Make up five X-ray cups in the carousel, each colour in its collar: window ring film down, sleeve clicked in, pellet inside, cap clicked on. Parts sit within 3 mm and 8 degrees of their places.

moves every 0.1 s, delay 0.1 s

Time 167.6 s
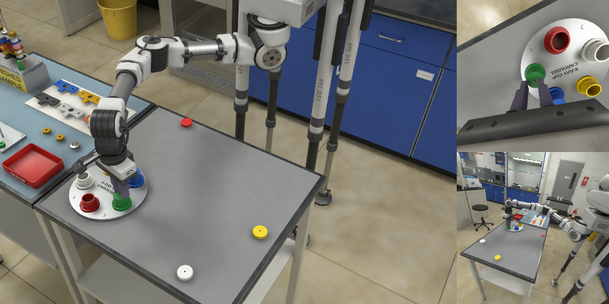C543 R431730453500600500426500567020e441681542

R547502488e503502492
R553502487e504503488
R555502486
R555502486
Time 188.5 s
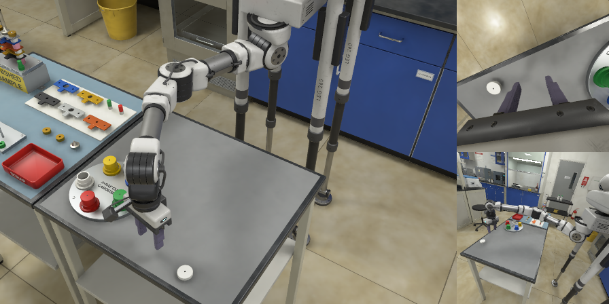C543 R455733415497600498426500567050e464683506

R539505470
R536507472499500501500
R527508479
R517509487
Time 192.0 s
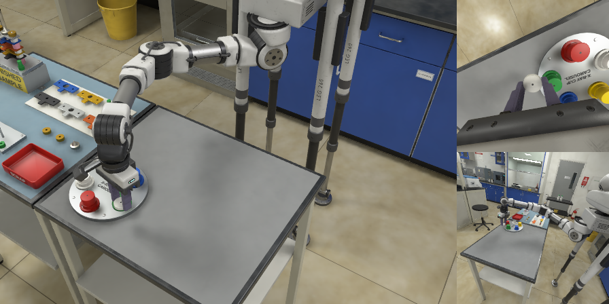C543 R426727446497600496426500567035e443680537

R460494538
R460494538
R461495538501500500500
R462499537
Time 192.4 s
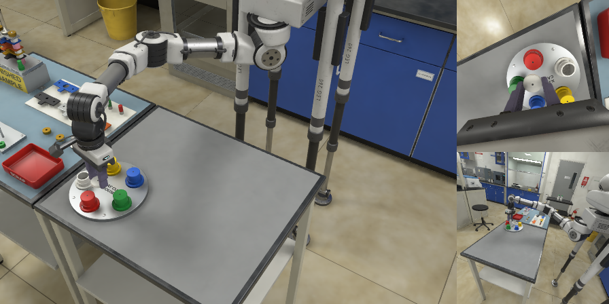C543 R409724462497600496426500567035e439679549

R465505533
R476511523
R487514512
R495510505
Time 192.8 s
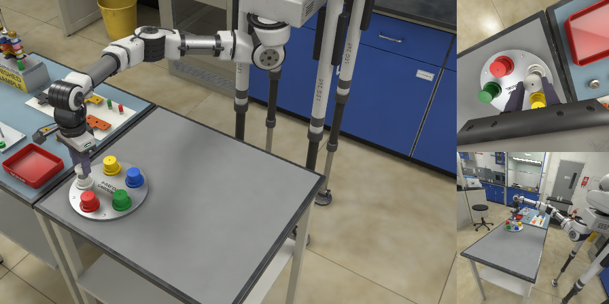C543 R398728472497600496425500567035e437681556

hold
R500501500
hold
hold
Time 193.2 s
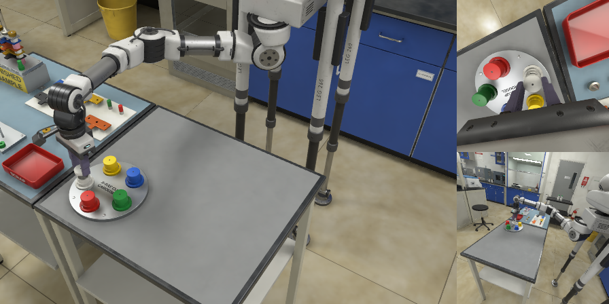C543 R398729472497600496426500567035e437682556

hold
R501504499
R501507499
R500508500
R499506500
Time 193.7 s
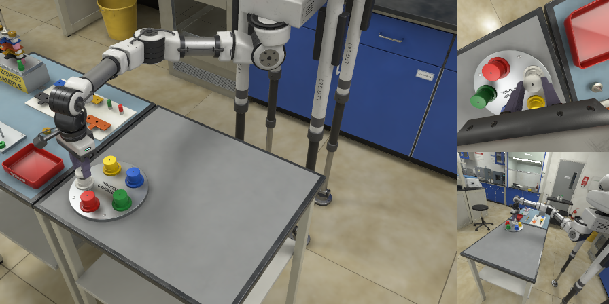C543 R398731472497600496426500567035e437683556

R500505500
R500504500
R500503500
hold
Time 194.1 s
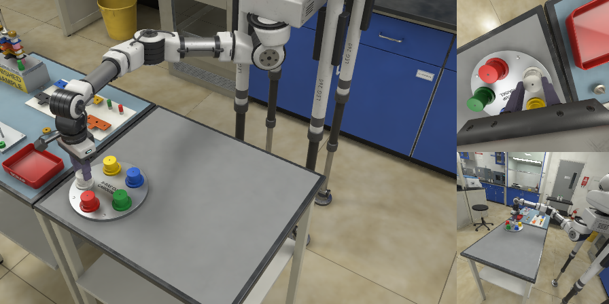C543 R398733472497600496426500567035e437684556

hold
R500500500500500500508
hold
hold
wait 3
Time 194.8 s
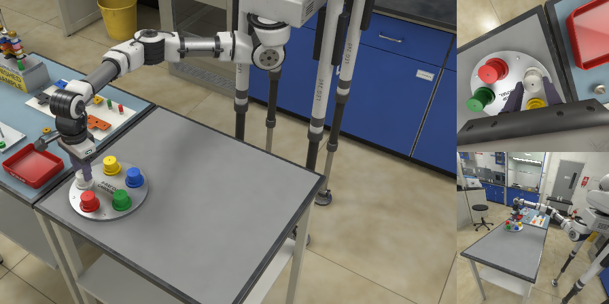C543 R398733472497600496426500567043e437684556

hold
R500495500501500499500
R500491500502500498500
R500491500502500498500
R500495500502500498477
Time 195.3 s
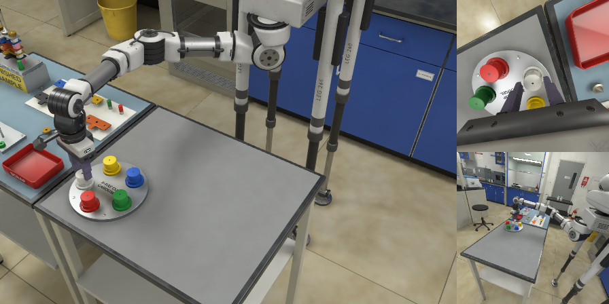C543 R398731472499600498426500567043e437682554

R500499500
R500502500
hold
R500501500
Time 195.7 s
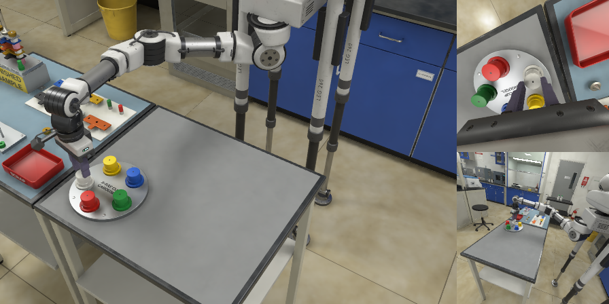C543 R398731472500600500426500567020e437682553

hold
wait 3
R500503500
R500506500
R500509500
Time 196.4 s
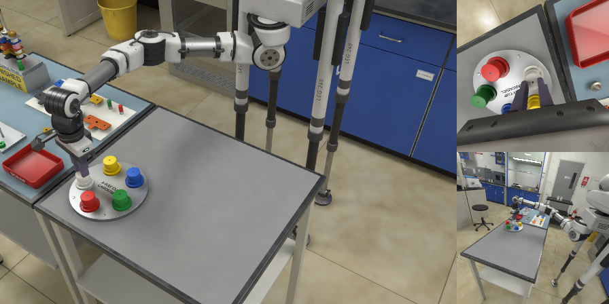C543 R398731472500600499426500567020e437683553

R500512500
R500515500
R500517500
hold
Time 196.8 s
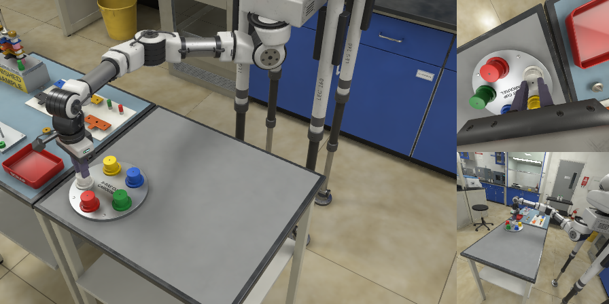C543 R398732472499600499426500567020e437683554

hold
R499505500
R499496500
R500492500
R501488500500500500540
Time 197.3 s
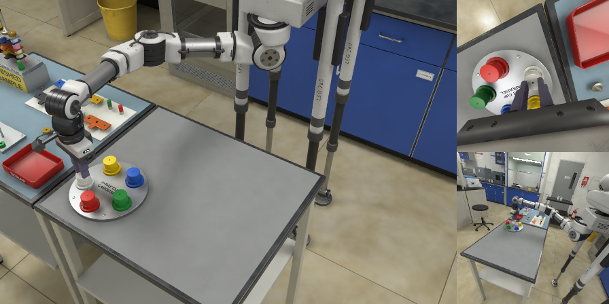C543 R398731472500600500426500567020e437682553

R506480497
R512471493
R518464489
R521463487
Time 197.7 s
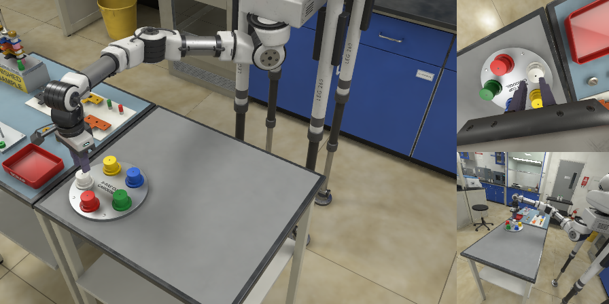C543 R401721470500600500426500567040e439677551

R521466487
R519470488
R515477491
R510484494
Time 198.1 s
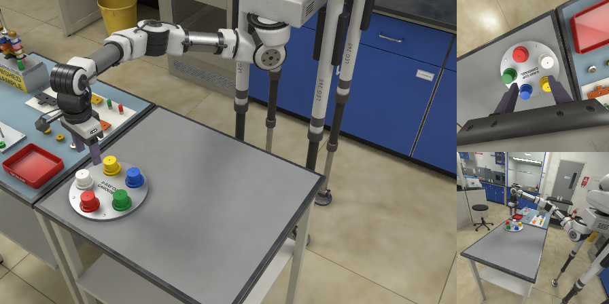C543 R410707465500600500426500567060e441670547

R505493497
hold
hold
hold
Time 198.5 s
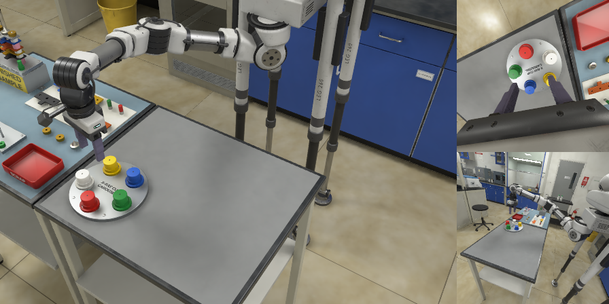C543 R412704464500600500426500567060e442669546

hold
hold
hold
hold
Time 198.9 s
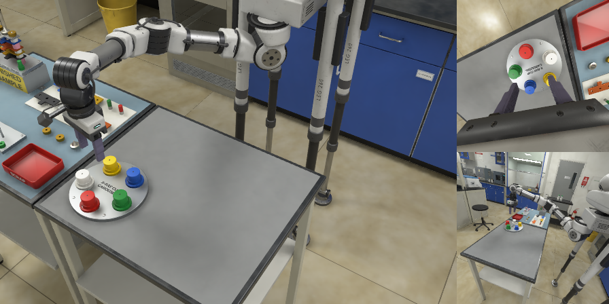C543 R412704464500600500426500567060e442669546

hold
hold
hold
hold
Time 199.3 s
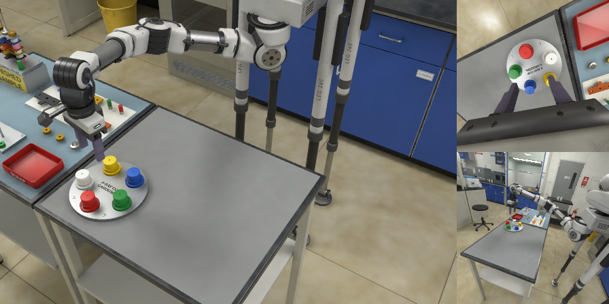C543 R412704464500600500426500567060e442669546

done
